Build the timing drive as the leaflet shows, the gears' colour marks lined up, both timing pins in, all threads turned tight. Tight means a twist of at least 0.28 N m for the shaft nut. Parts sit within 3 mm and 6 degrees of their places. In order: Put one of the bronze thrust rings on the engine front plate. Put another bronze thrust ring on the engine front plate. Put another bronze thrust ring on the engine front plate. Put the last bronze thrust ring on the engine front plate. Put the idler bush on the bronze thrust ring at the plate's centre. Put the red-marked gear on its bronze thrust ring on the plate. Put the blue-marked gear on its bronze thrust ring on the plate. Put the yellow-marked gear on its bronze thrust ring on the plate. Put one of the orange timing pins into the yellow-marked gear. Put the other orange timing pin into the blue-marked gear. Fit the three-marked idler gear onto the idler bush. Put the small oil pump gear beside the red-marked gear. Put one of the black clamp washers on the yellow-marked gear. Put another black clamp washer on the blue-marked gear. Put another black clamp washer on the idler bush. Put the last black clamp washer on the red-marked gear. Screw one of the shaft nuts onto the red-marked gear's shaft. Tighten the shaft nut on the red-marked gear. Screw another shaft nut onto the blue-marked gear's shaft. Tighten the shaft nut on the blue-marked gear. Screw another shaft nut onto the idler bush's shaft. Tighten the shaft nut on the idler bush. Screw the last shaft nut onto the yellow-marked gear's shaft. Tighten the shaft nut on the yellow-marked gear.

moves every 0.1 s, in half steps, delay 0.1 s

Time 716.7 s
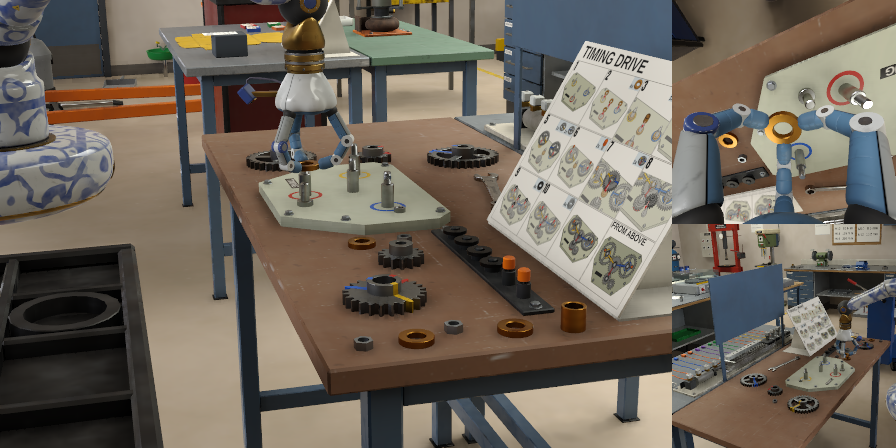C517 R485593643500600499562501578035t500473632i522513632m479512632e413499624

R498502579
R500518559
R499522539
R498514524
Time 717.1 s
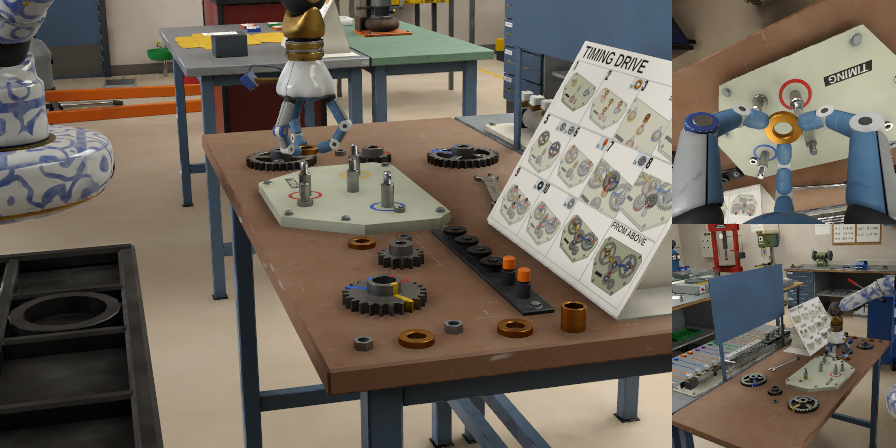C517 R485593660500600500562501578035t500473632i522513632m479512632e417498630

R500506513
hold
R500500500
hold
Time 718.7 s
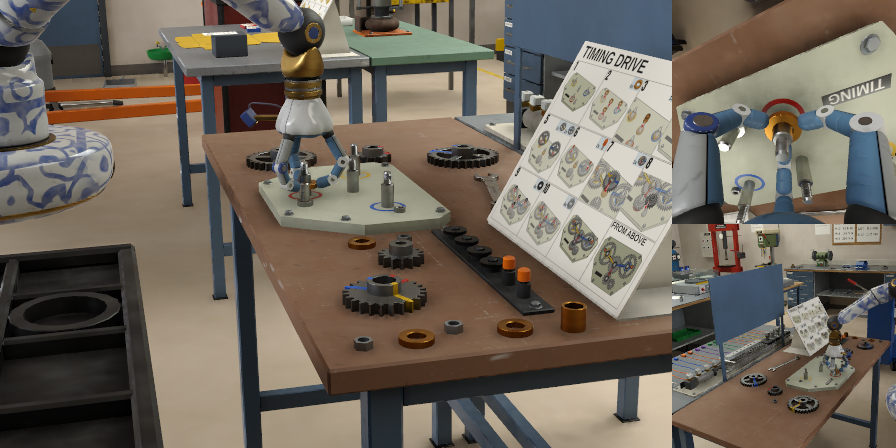C517 R484609664500600500562500578035t500473632i522513632m479512632e422504631

R500510500t500507496i493494496e502516489
R500504500
hold
hold
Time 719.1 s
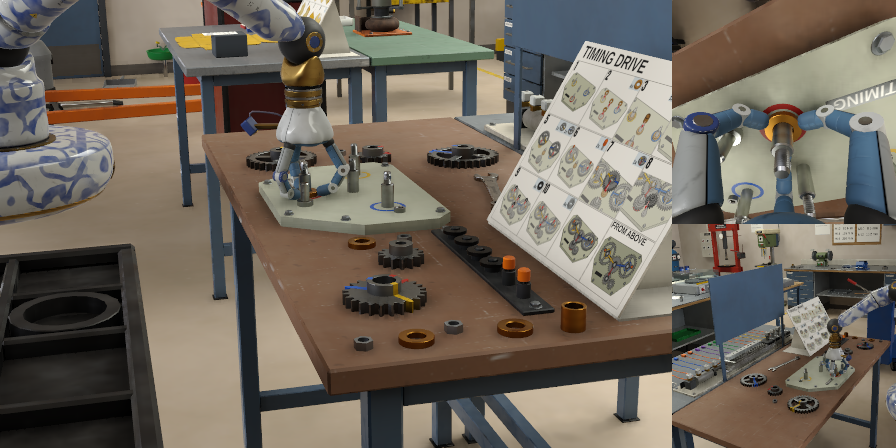C517 R484612664500600500562500578034t500474632i522512632m479512632e423507629

Rt500503498i496497498m504498498
Rt500500501i499500500m501500500
R500498500t500499500i501500500m499500500
R500494500t500499500i501501500m498501500
R500484500t500498500i502501500
R498470501t500497500i502501500m498501500
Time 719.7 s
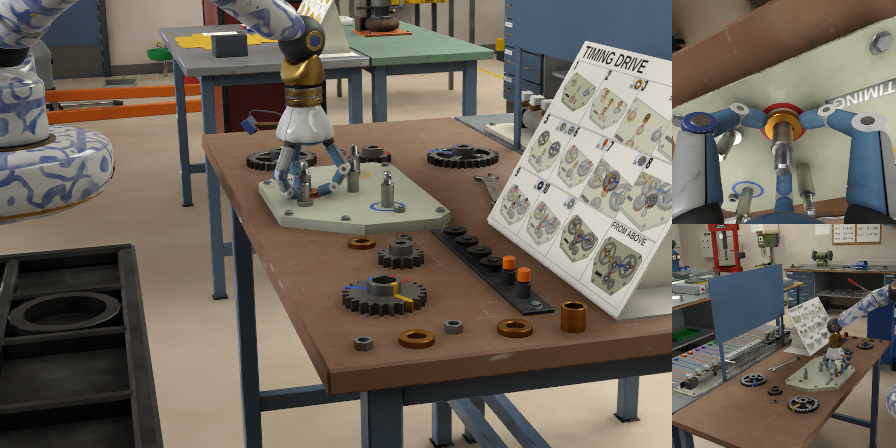C517 R484611664500600500562500578038t500472632i523513632m478513632e423507629

R498452501i503502500m496502500
R500440500t500499500i502501500
R500440500t500498501i503502501m496502501
R500448500m497502502
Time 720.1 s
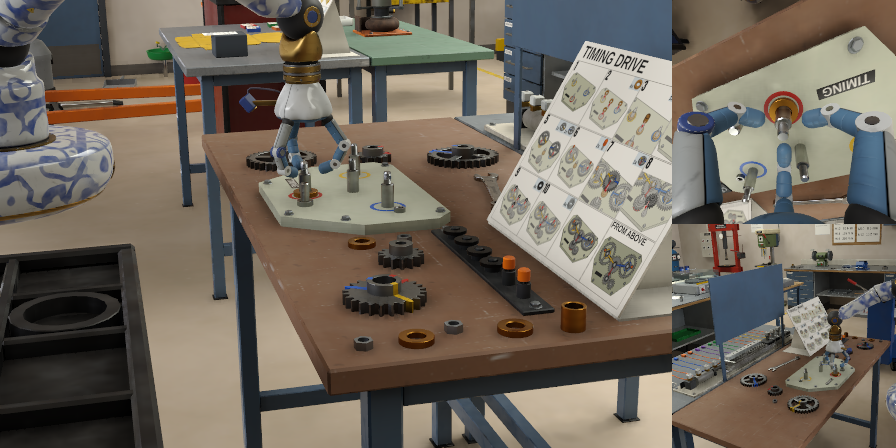C517 R484600664501600500562500578045t500469633i526515632m474515632e420502629

R500464500i502501501
R500478500
R502488499
hold
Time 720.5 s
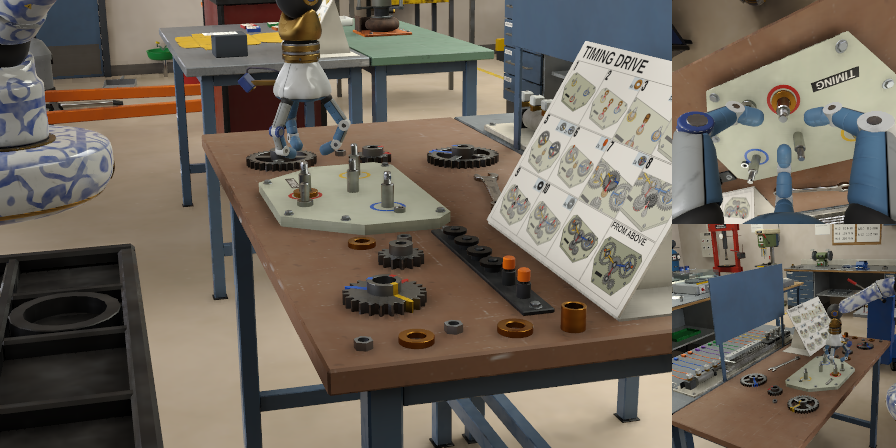C517 R484594664500600500562500578049t500467633i528516633m472517634e417499630

R500500500
hold
R500500500
R500490500e501488502
R500474500e501472502
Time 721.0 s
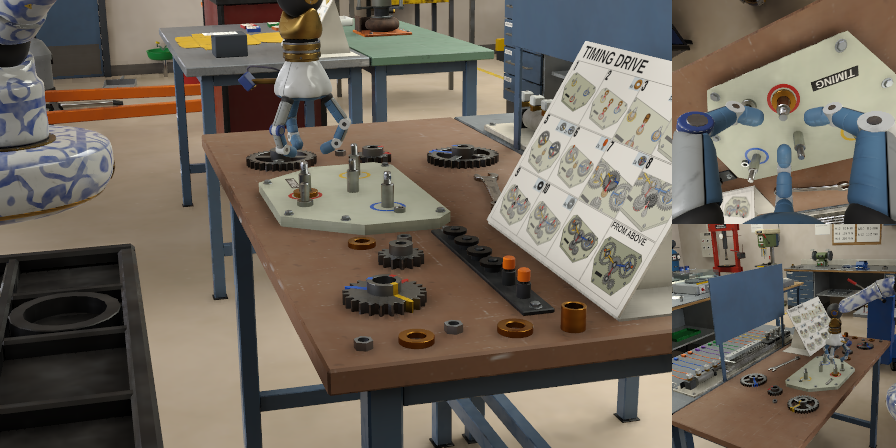C517 R484593664500600500562500578049t500467633i528516633m472517634e417499630

R500458500e500458500
R500448500e498452501
R500448500e498452501
R498454501e500456500
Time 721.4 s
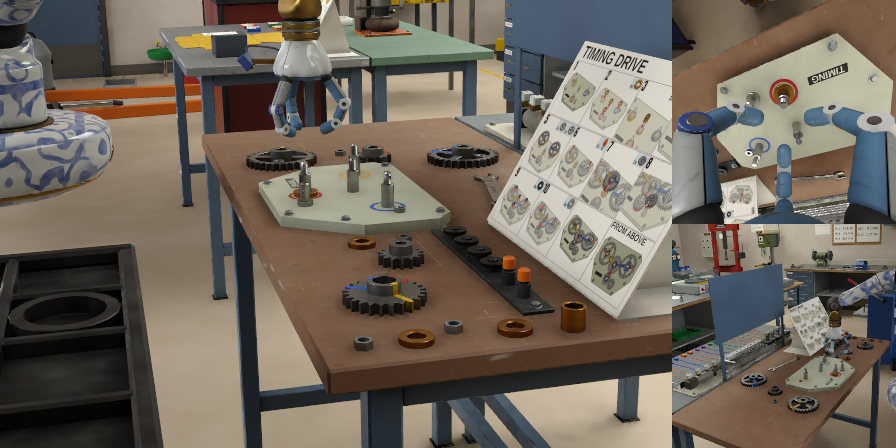C517 R484584664500600500562500578049t500467633i528516633m472517634e417491630

R498466501e504462499
R500482500e504478499
hold
hold
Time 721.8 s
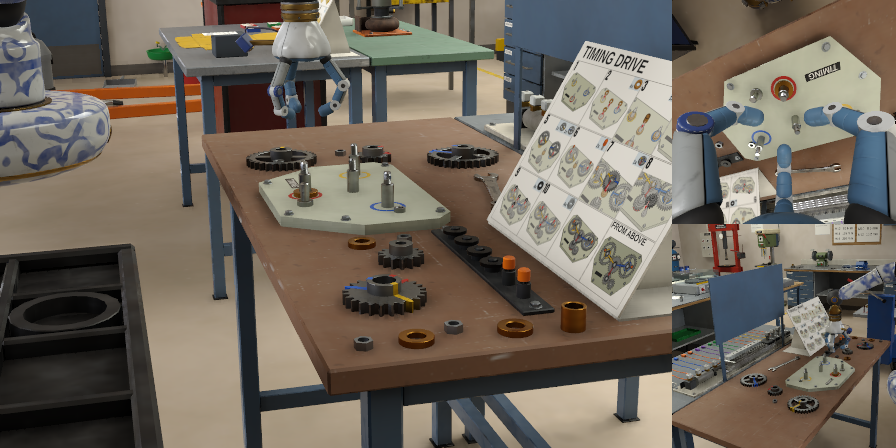C517 R484578664500600500562500578049t500467633i528516633m472517634e417483630

hold
hold
hold
B502496500
B505489500
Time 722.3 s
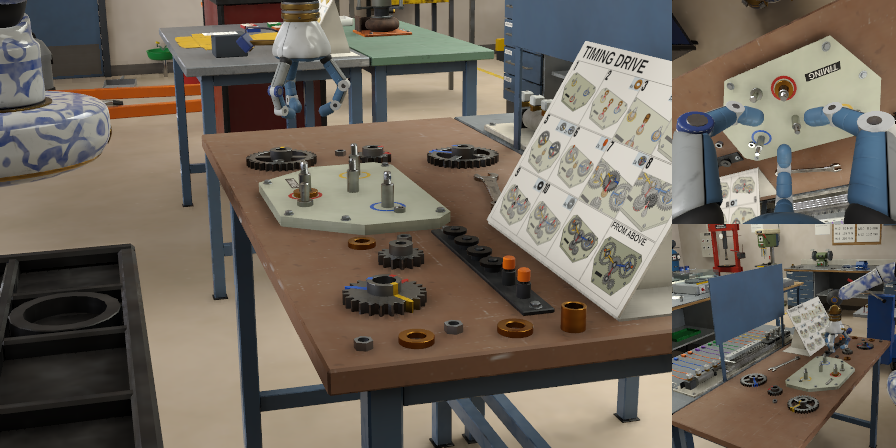C517 R484578664500600500562500578049t500467633i528516633m472517634e417483630

B510480500
B514471499
B518463499
B521456499
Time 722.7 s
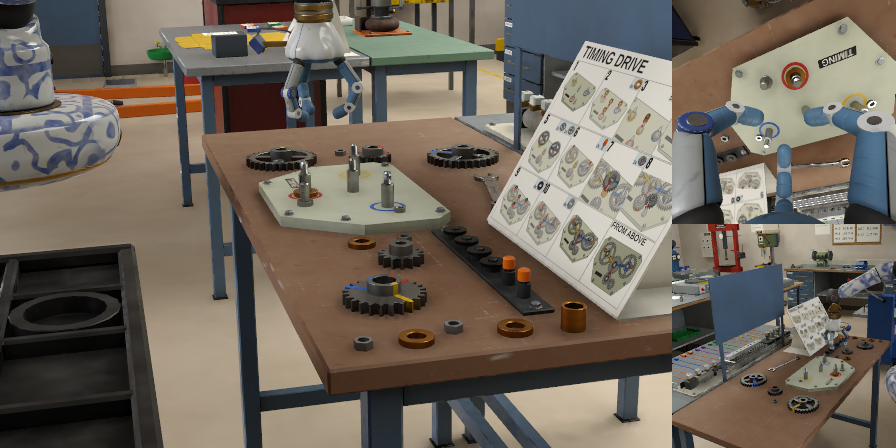C517 R491578656500600500562500578049t500467633i528516633m472517634e423483623

B524450499
B527444499
B529441498
B530437498
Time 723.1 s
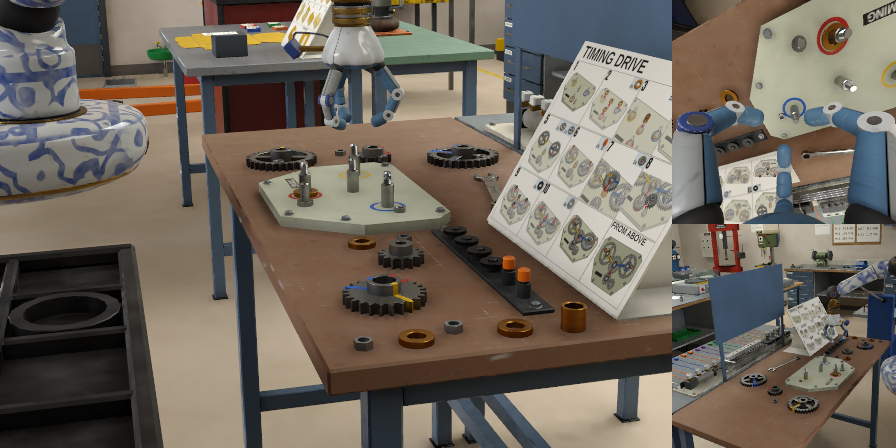C517 R506578637500600500562500578049t500467633i528516633m472517634e437483605

B531436498
B531435499
B530437499
B529440499
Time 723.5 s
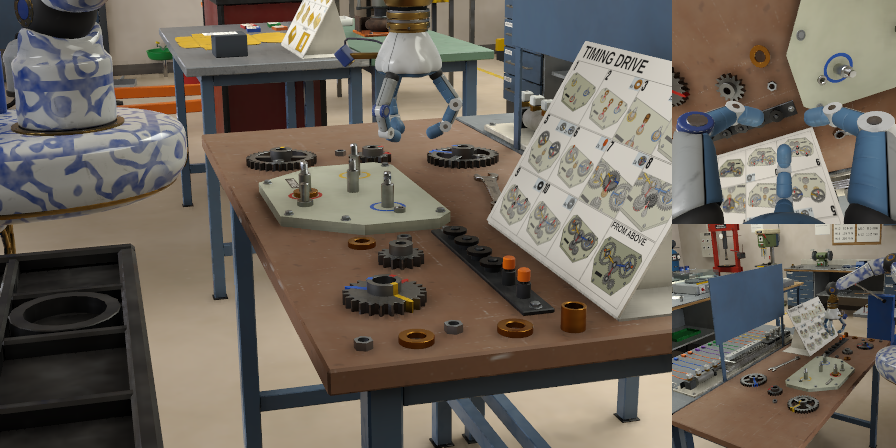C517 R524578613500600500563500578049t500467633i528516633m472517634e455483582

B527443499
B525449499
B522455499
B518462499
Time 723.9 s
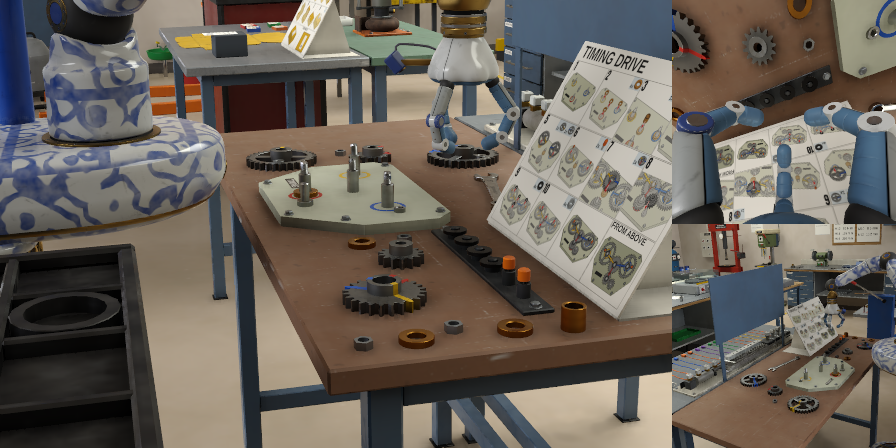C517 R540578592500600500563500578049t500467633i528516633m472517634e471483561

B514470499
B511478499
B506487500
hold
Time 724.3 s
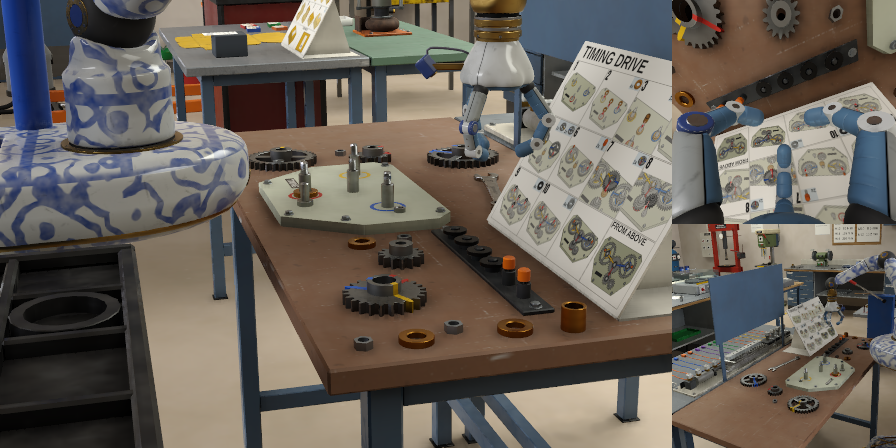C517 R548578582500600500563500577049t500467633i528516633m472517634e480483549

hold
hold
hold
hold
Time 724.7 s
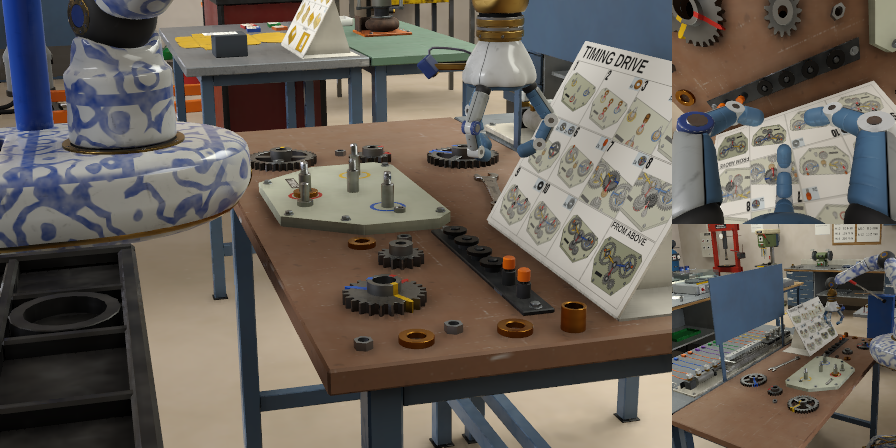C517 R548578581500600500563500577049t500467633i528516633m472517634e481483548

hold
R500506487500504500500
R499512473500506500500
R497522450500510500500
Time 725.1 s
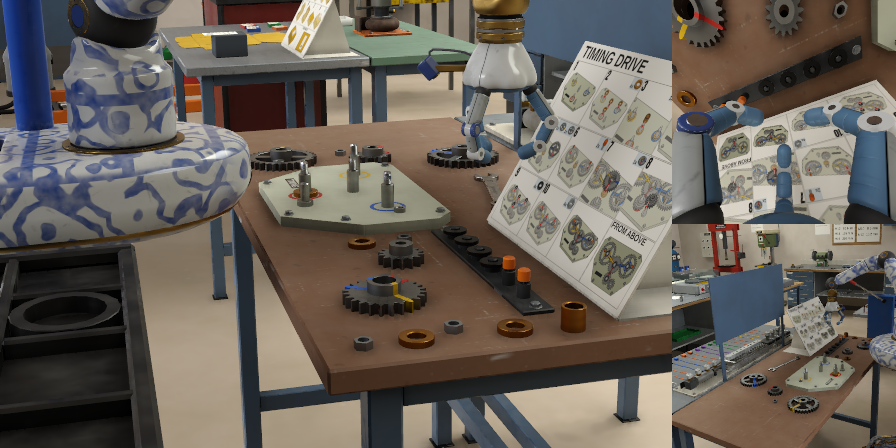C517 R548579580500600500565500576049t500467633i528516633m472517634e481484548

R495532432500510500500
R495542413500512500500
R493548401500514500500
R493552390500514500500
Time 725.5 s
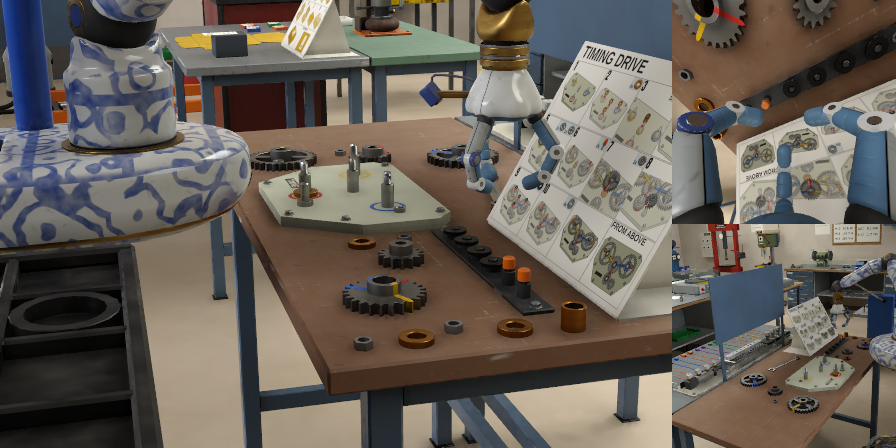C517 R547586564500600500570500571049t500467633i528516633m472517634e479487542

R492550388500514500500
R491550391500514500500
R494548398500514500500e489538468
R494548411497514499500e494534477
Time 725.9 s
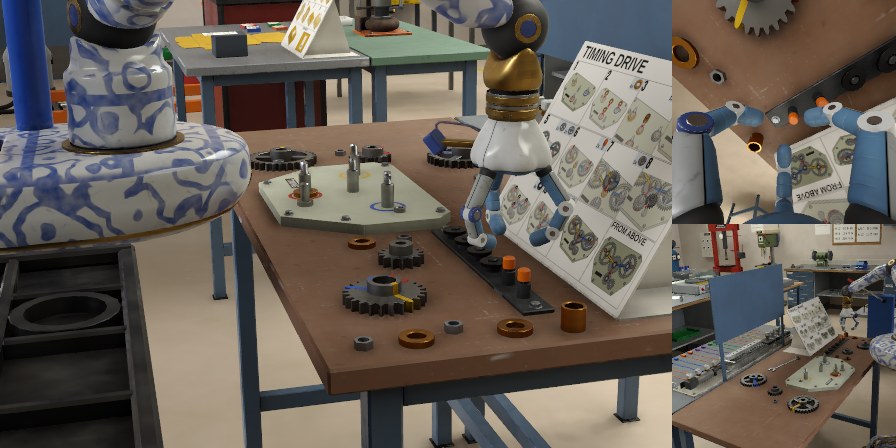C517 R546597541499600501577500563049t500467633i528516633m472517634e475495532

R495544425497514499500e495532480
R496536440497514499500
R497530455500512500500
R498520471500510500500
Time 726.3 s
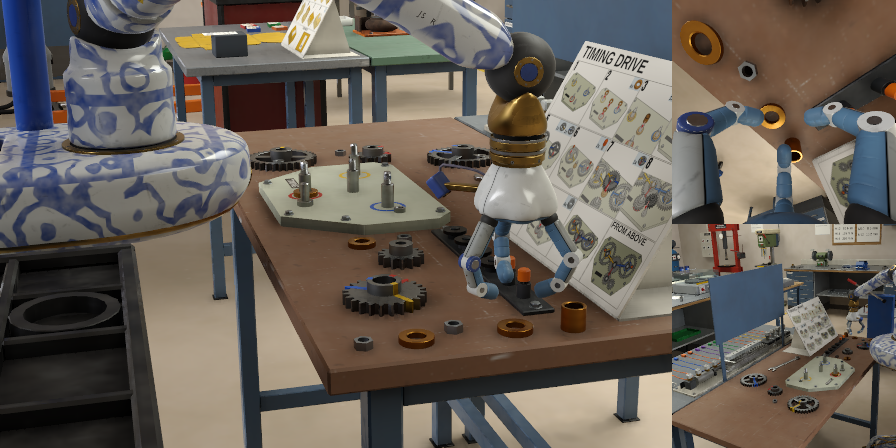C517 R545606526500600500583500555049t500467633i528516633m472517634e474503527

R500512481499508498500
R499506492
hold
R500500500498500501500
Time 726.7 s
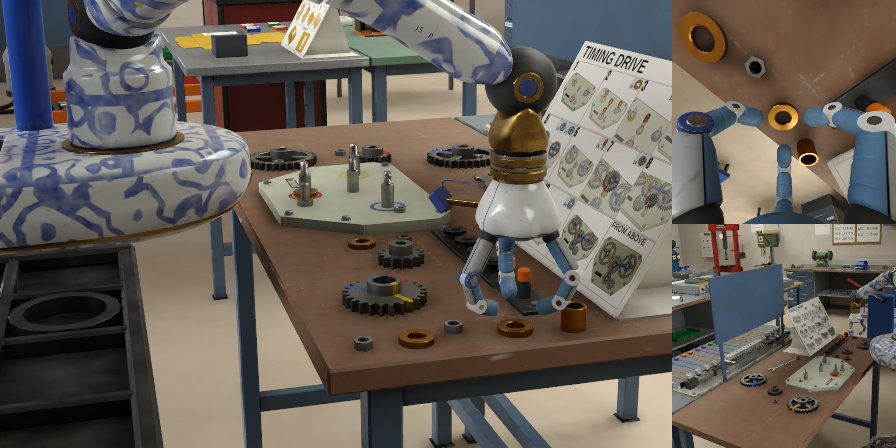C517 R545608523500600501586500551049t500467633i528516633m472517634e474506526

hold
hold
hold
R502510499
R502522499
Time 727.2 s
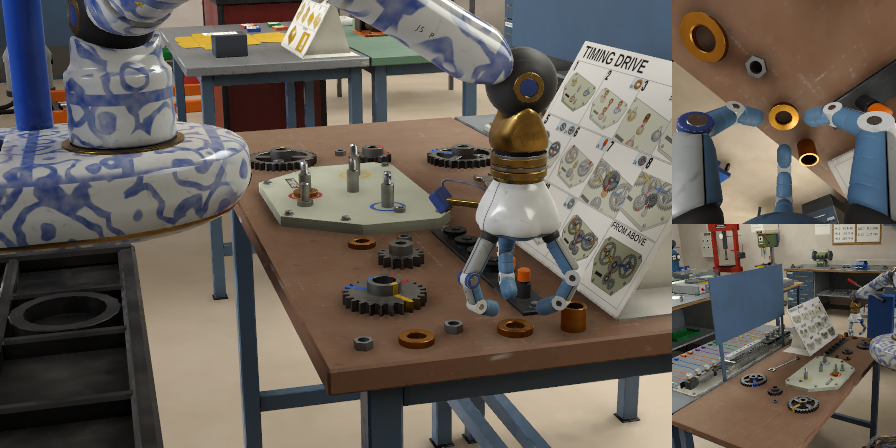C517 R545608523500600500586500551049t500467633i528516633m472517634e474506526

R504530499
R504530499t500503499i498499499m502499499
R502524499t500505499i496498499m504497498
R500514500m504498499
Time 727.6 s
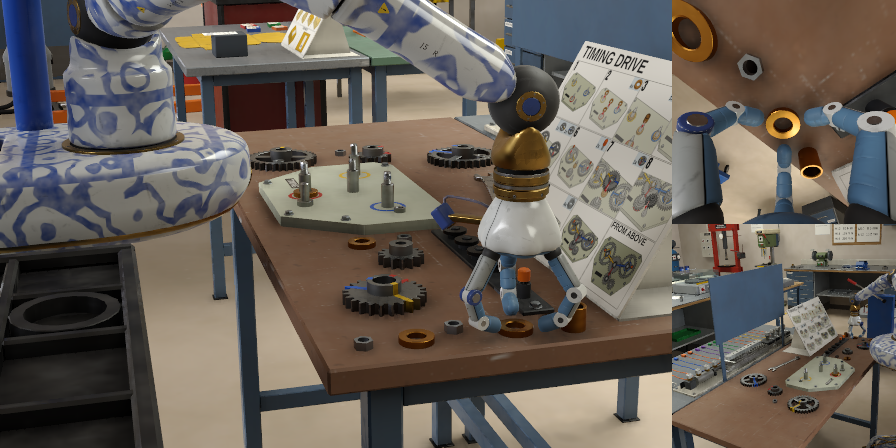C517 R546614522500600500586500551048t500468633i528516633m472516634e476510526

R498508501i496498500m504497500
Rt500502500i496498500m504498500
Rt500506500i496498500m504498500
Rt500502500i501500500m500500501
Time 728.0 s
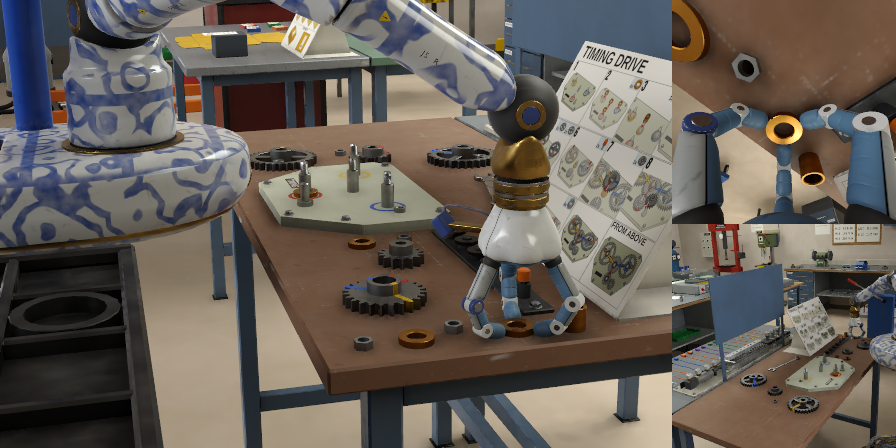C517 R546615522500600500586500551038t500473632i523513632m477513632e476511526

Rt500502499i497498499m503498499
Rt500503498i494496497m506496497
Rt500506497i490494495m509494495
Ri491495496
R500500500m508495496
R500488500
R499472503
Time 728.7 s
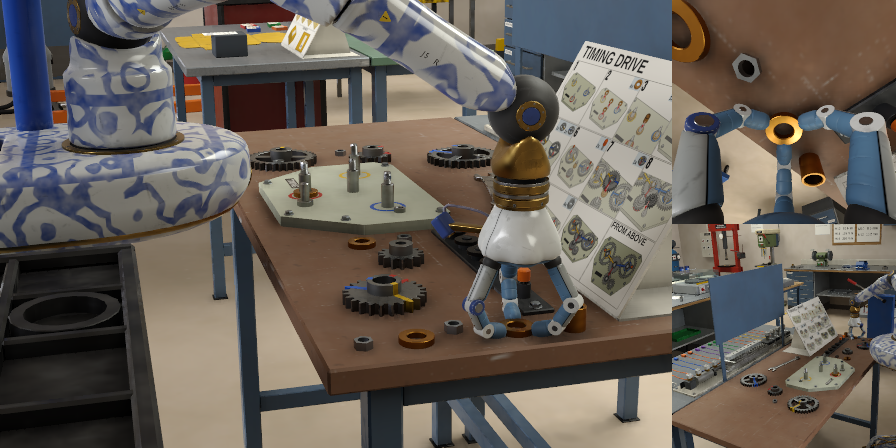C517 R546615522500600500586500551035t500474632i522513632m479512631e476511526

R494452519
R490440544
R482442576
R476450600e484446514
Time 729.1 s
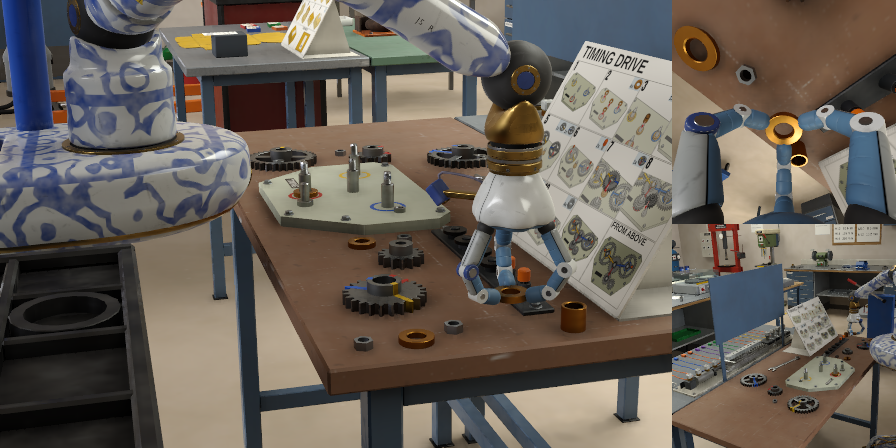C517 R544605528500600499586500551035t500474632i522513632m479512631e474504527

R472462614
R472474618
R471482623
R470484625
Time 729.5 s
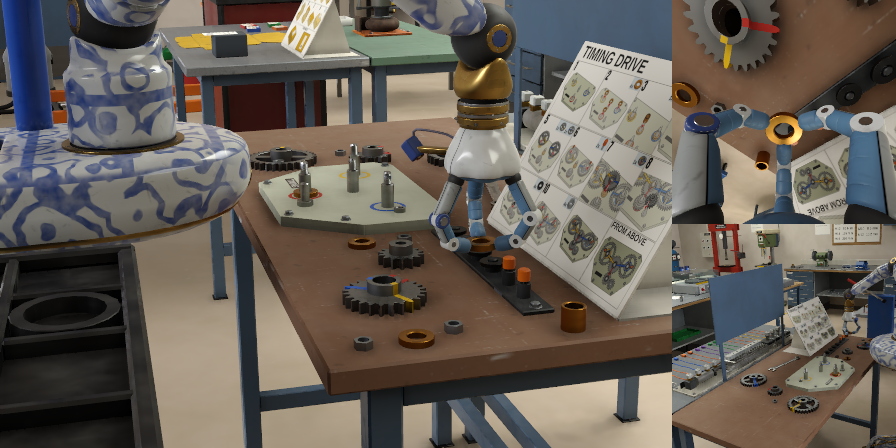C517 R538598552501600499586500551035t500474632i522513632m479512631e472492532

R472484624
R471486623
R471486623e526470556
R469486623
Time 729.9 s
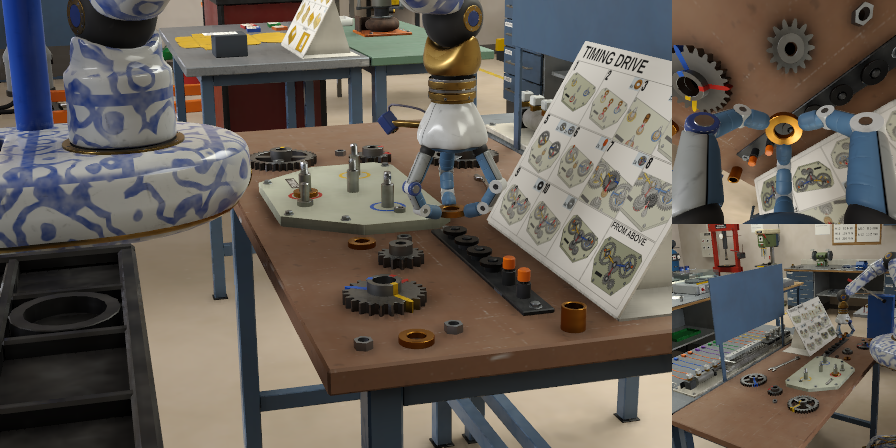C517 R532596578500600499586500551035t500474632i522513632m479512631e477485541

R471486623
R471486623
R471486623
R471484623
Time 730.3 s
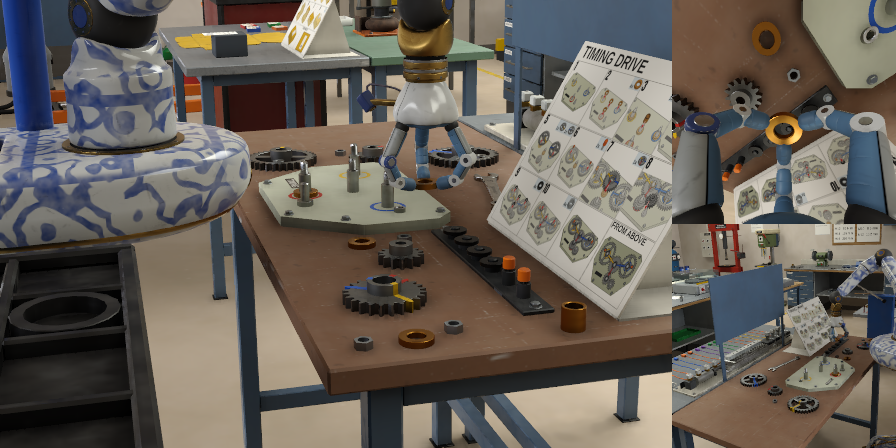C517 R526593604500600500586500551035t500474632i522513632m479512631e483480554

R472486618
R472488614
R476496602
R480504588e530520549
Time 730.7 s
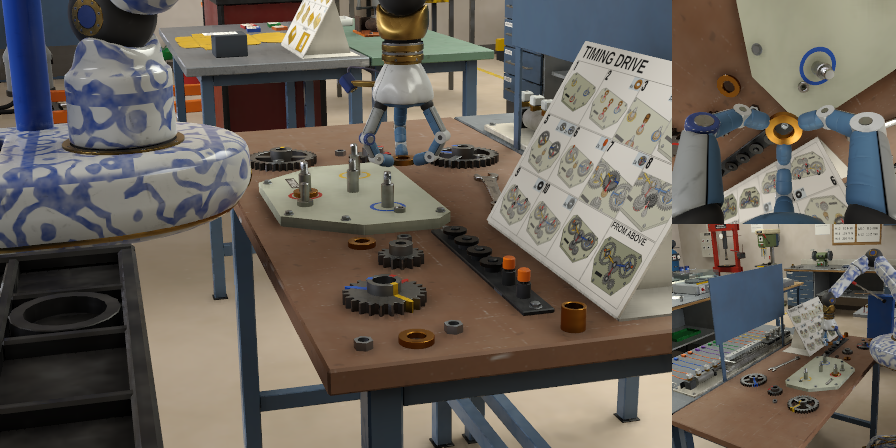C517 R520590629500600500586500551035t500474632i522513632m479512631e489479569

R483516567e532530536
R488522549e530534524
R492520531e521530512
R496512518e514522504
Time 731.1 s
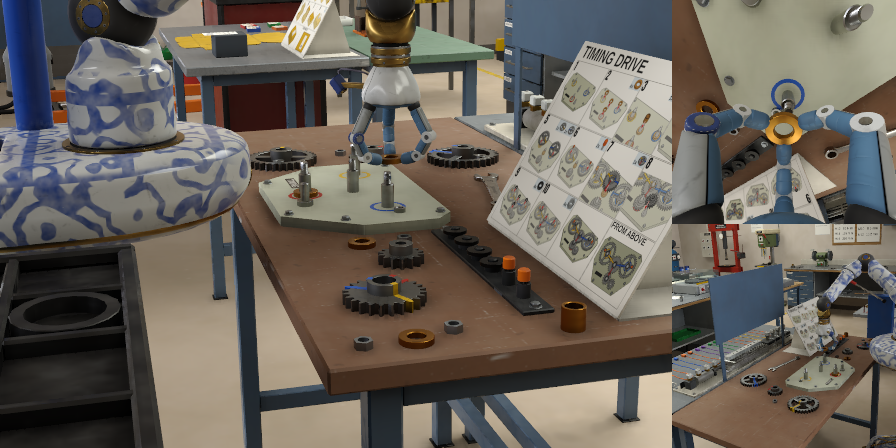C517 R516594642499600500586501551035t500474632i522513632m479512631e495484578

R497504510e508512504
Re502504499
R500500500
hold
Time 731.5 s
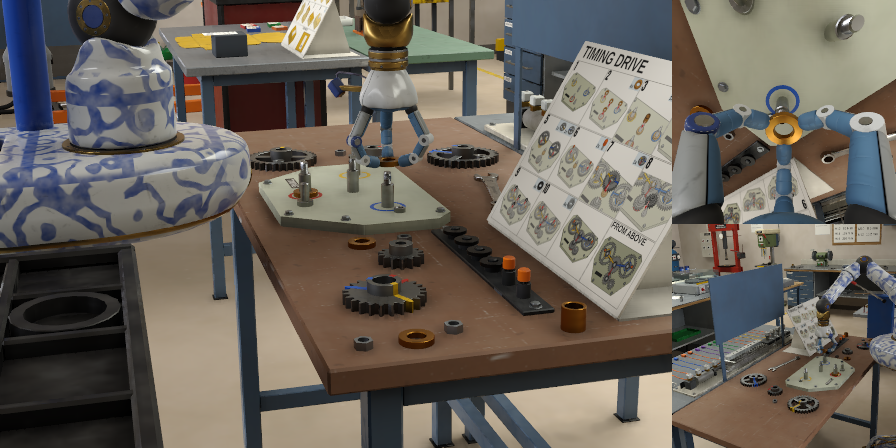C517 R516595644500600500586500551035t500474632i522513632m479512631e497487578

hold
hold
R497504499
R497512499499500498500
R497520499e509514501
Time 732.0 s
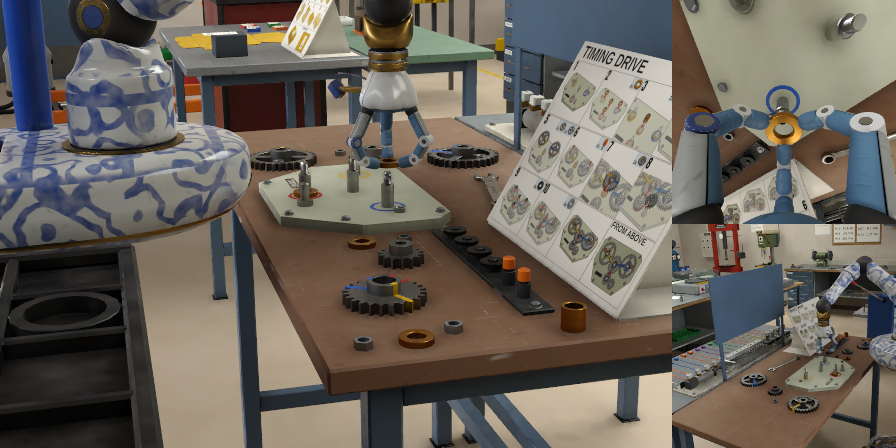C517 R516596643500600500586500551035t500474632i522513632m479512631e497487578

R497526499e516526497
R499532498e519536493
R500538500e516534498
R498540501
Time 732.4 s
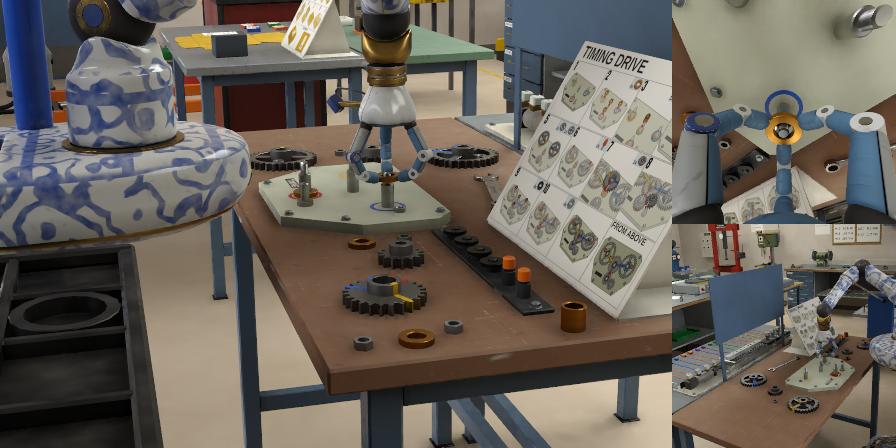C517 R516602643500600500586500551035t500474632i522513632m479512631e500492578

R500538500
R500532500
R500526500
R500518500
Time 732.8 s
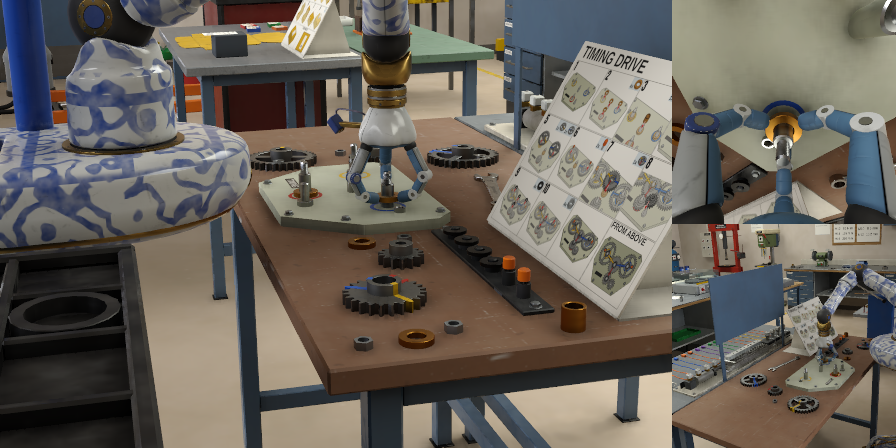C517 R515610643500600500586500551035t500474632i522513632m479512631e503498579

R500510500
R500504500t500506497i493495497m508496497
hold
hold
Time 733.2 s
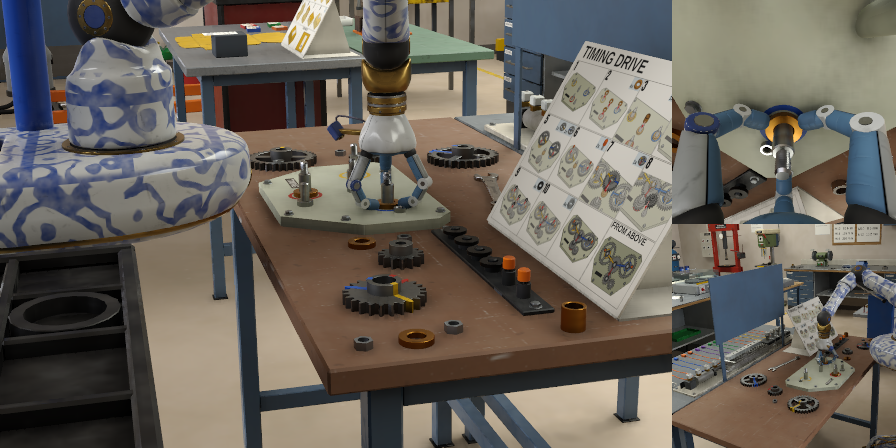C517 R516612643500600500586500551035t500474632i522513632m479512632e503499580

Rt500503498i496498498m504498498
Rt500501500i499500500m500499500
R500498500t500499500i501501500m499500500
R500494500t500498500i501501500m499501500
R500482500t500498500i502501500m498501500
R500464500t500497500i502501500m498501500
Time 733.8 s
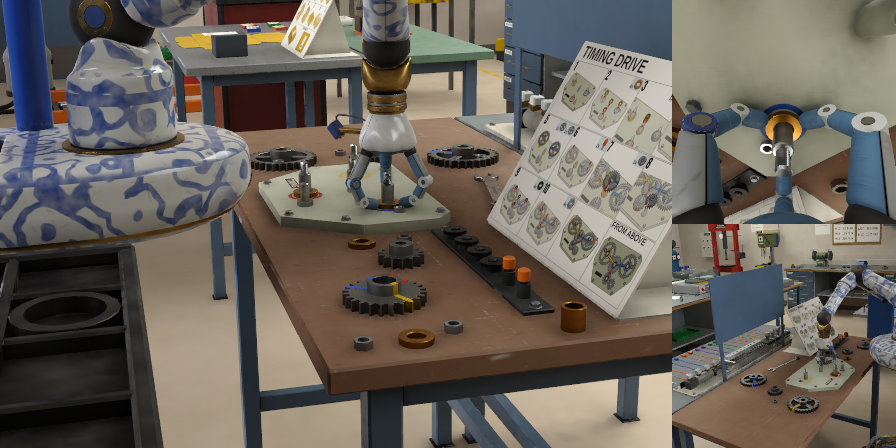C517 R516611643500600500586500551038t500472632i523514632m477513632e503499580

R500436500i503502500m497502500
R499418498t500499500i502501500
R500426494500498500500t500497501i503502501m496502501
R500448475499496503500
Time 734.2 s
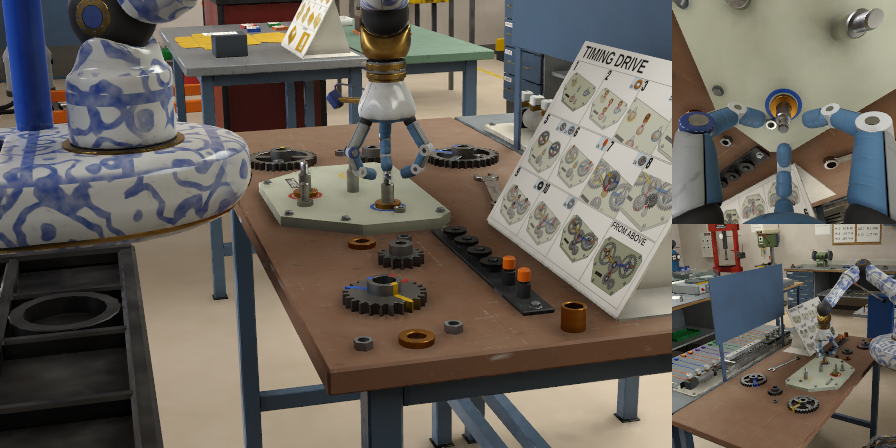C517 R516597643501600500586499551044t500470632i526515632m474515632e499492577

R501476402499494503500t500498501i502501501
R503498329501494502500
R501510317500494500500
R500514343500492500500
